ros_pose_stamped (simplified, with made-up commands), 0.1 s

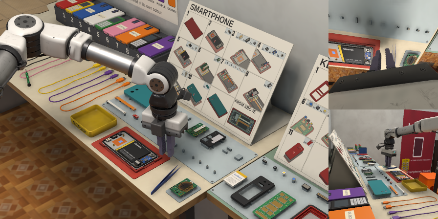R 689 -215 45, 0 -1 -100, 10 -99 1, 14. Camera -232 -897 949, 67 49 -56, 57 -82 -5
pose: {position: {x: 0.6887, y: -0.2146, z: 0.0454}, orientation: {x: 0.999, y: 0.051, z: -0.001, w: 0.005}}
gripper: {position: 0.0137}

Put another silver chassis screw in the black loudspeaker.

pose: {position: {x: 0.7058, y: -0.2381, z: 0.0454}, orientation: {x: 0.959, y: 0.283, z: 0.000, w: 0.005}}
